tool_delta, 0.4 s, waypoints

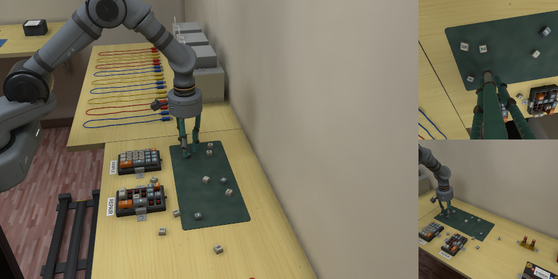R -74 653 960, 0 100 0, 70 0 -71, 30. Base. Camera 687, 0 54 84, 100 1 0

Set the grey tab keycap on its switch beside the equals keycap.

R499500514500500499500 B500500500
